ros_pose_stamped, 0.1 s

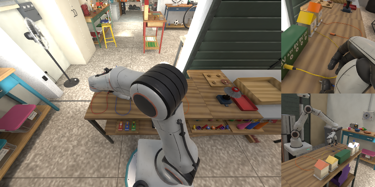R 508 287 935, 44 0 -90, 0 -100 0, 15, tips 24 41 155, 24 92 157, 9 62 105, -14 57 93, -31 55 84. Camera 17 163 1516, 64 4 -77, 6 -100 0
pose: {position: {x: 0.5076, y: 0.2870, z: 0.9350}, orientation: {x: -0.974, y: 0.002, z: -0.227, w: 0.001}}
gripper: {position: 0.0147}
thumb: {thumb_x: 0.0238, thumb_y: 0.0409, thumb_z: 0.1546}
index: {index_x: 0.0245, index_y: 0.0919, index_z: 0.1568}
middle: {middle_x: 0.0093, middle_y: 0.0619, middle_z: 0.1050}
ring: {ring_x: -0.0139, ring_y: 0.0566, ring_z: 0.0934}
little: {little_x: -0.0305, little_y: 0.0553, little_z: 0.0844}

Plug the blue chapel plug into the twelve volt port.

pose: {position: {x: 0.4890, y: 0.2877, z: 0.9145}, orientation: {x: -0.973, y: 0.002, z: -0.231, w: 0.001}}
gripper: {position: 0.0151}
thumb: {thumb_x: 0.0237, thumb_y: 0.0408, thumb_z: 0.1555}
index: {index_x: 0.0245, index_y: 0.0917, index_z: 0.1567}
middle: {middle_x: 0.0092, middle_y: 0.0620, middle_z: 0.1053}
ring: {ring_x: -0.0139, ring_y: 0.0564, ring_z: 0.0933}
little: {little_x: -0.0302, little_y: 0.0554, little_z: 0.0845}
